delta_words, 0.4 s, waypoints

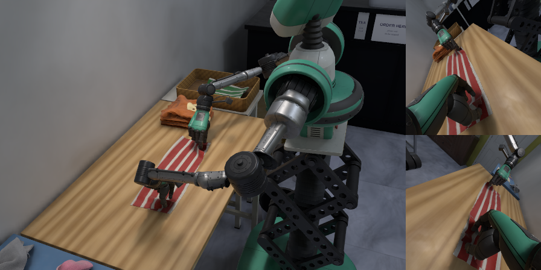R -25 951 1397, 0 100 0, -32 0 -95, 18, tips 15 24 125, 15 70 125, 6 44 74, -10 40 66, -21 39 60. L -146 950 1053, 0 100 1, -33 0 -95, 18, tips 15 -24 124, 15 -70 125, 7 -44 74, -10 -40 66, -22 -39 59. Base. Camera 978, -1 55 84, 100 3 0

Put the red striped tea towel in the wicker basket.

R up 14 open 2t500498500i500501500m500500500r500500499l500500500 L up 15 near 1 open 2t500502500i500498500m500500499r500500500l500500500 B500500500
